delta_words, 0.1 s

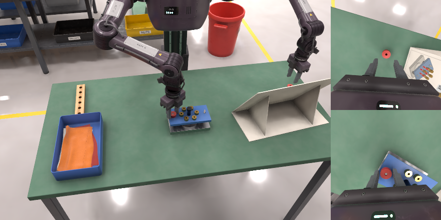R 21 924 879, 0 100 0, 73 0 68, 39. L 657 937 1145, 0 100 0, 31 0 -95, 46. Base. Camera 1872, -1 72 70, 100 1 0

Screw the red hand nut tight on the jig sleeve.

R right 1 down 1 ccw 10 tipright 1 L right 0 B500500500
